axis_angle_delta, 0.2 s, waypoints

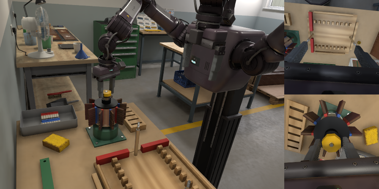R 541 -95 218, 0 0 -100, 91 42 0, 51. L 375 239 424, 0 0 -100, 0 100 0, 110. Base. Camera 812 688 609, -45 -79 -43, -89 46 9

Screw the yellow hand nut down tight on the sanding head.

right position: 0.1 0.0 0.0; rotation: -0.57 0.82 0.05 0.1; gripper: 1.1
left position: 0.0 0.0 0.0
base: 0.0 0.0 0.0
